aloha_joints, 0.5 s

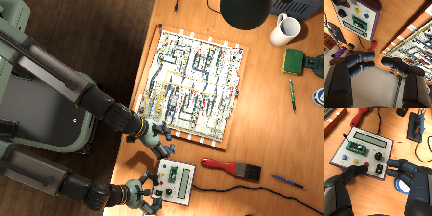R joints 11 82 131 21 -40 45, 755 -254 65, 70 9 -71, 31 -93 18, 38, tips 0 -30 130, 12 25 130, -12 25 130. L joints -22 90 175 -9 -50 -44, 759 -85 137, 64 -13 -76, -23 91 -35, 13, tips 0 16 130, 12 -14 131, -12 -14 131. Torso joints 558. Camera 742 -118 1010, -4 16 -99, 98 21 0
[-0.382, 1.578, 0.175, -0.150, -0.877, -0.769, 0.10, 0.000, 0.016, 0.130, 0.012, -0.014, 0.131, -0.012, -0.014, 0.131, 0.197, 1.427, 0.131, 0.361, -0.705, 0.786, 0.30, 0.000, -0.030, 0.130, 0.012, 0.025, 0.130, -0.012, 0.025, 0.130, 0.558]

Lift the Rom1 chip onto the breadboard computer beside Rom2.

[-0.170, 1.608, 0.102, 0.029, -0.895, -1.044, 0.10, 0.000, 0.015, 0.130, 0.012, -0.014, 0.131, -0.012, -0.015, 0.131, 0.052, 1.462, 0.137, 0.020, -0.682, 1.280, 0.26, 0.000, -0.026, 0.130, 0.012, 0.025, 0.131, -0.012, 0.025, 0.131, 0.558]
